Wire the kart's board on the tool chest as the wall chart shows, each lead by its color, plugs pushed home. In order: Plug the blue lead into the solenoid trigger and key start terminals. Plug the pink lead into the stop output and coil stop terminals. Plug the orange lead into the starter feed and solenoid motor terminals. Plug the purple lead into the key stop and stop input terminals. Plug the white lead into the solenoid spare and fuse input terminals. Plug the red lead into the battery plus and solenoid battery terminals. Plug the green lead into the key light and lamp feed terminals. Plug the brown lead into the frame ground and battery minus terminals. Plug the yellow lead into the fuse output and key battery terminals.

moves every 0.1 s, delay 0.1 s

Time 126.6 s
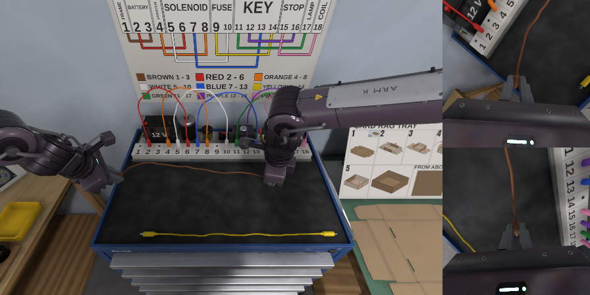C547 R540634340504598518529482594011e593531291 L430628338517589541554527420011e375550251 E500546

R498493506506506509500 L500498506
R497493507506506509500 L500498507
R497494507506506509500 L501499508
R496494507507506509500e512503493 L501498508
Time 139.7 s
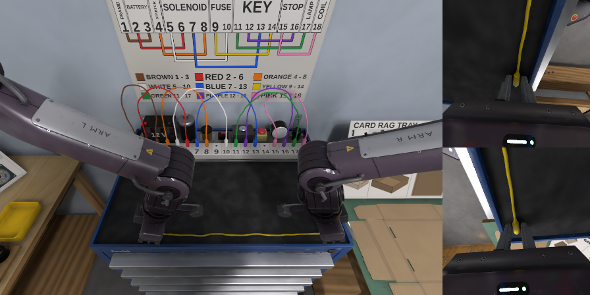C547 R574648305538593500500500600018e601537288 L454648305463593500501500400018e427533298 E500546

hold
hold
hold
R500501499500500500482 L500501499500500500482
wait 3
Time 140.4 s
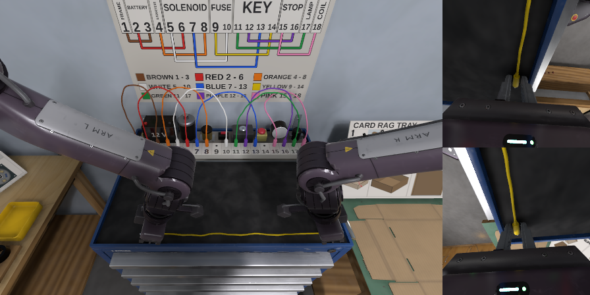C547 R574648306538593500500500600018e601537289 L454648305462593500501500400018e427534298 E500546

hold
L499501499
hold
hold
R500493499502503503500 L499493499502497497500
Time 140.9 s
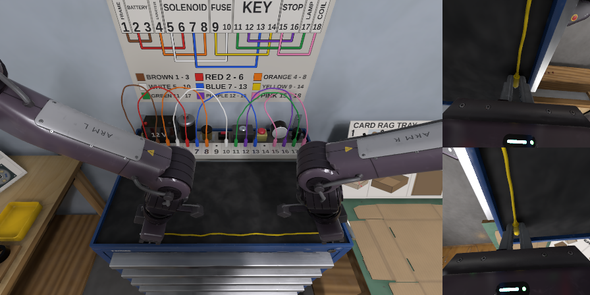C547 R574648306538593500500500600011e601537288 L454648305463593500501500400011e427534298 E500546

R499485499505505507500 L500484500505495493500
R498480500508507510500 L500480500508493490500
R498481501509509512500 L500482501509491489500
R498483504510510512500 L502484504510490488500
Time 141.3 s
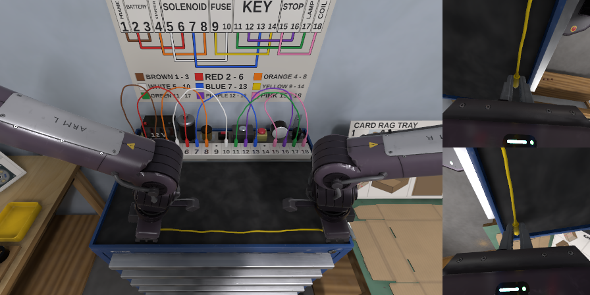C547 R573642306527596506509492599011e613535276 L454642305473596505510508401011e414529291 E500546

R498485507510510512500 L504485507510490487500
R497486511510510513500 L504487511510491487500e467508480
R496487514510509513500e523517469 L505488513510491487500e468513480
R496489516509509512500e519522472 L506489516509490487500e473514483
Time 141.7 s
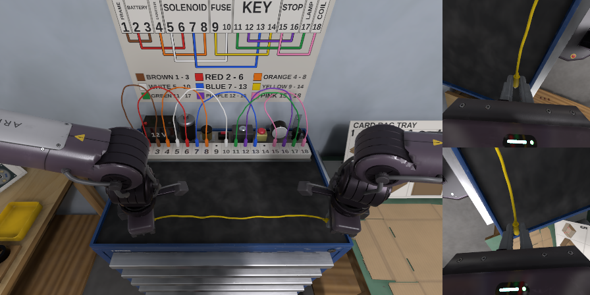C547 R572635311509598518527480594011e625540262 L456636310490598517527519406011e399531282 E500546

R495490517509510512500e515521476 L508490518510490487500e477518485
R495491521510510512500 L509491521510491488500e481517487
R494491524510509513500 L510492524510491488500e487512490
R493492527510509513500 L512493527510490487500
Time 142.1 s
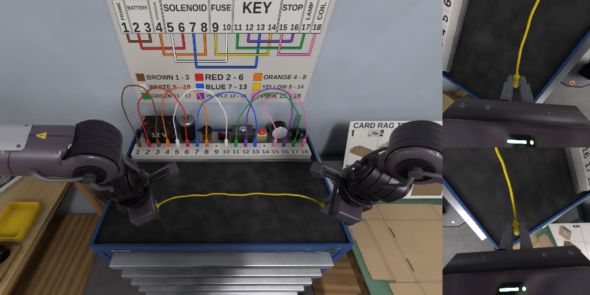C547 R570631320495595531545474586011e630547252 L460631319505595531545526414011e391537276 E500546

R493493529510510513500 L513493528510490487500
R492494530511510513500 L513494530510491487500
R491494531511510512500 L514494532511491487500
R490495532510509512500 L515495532510490487500
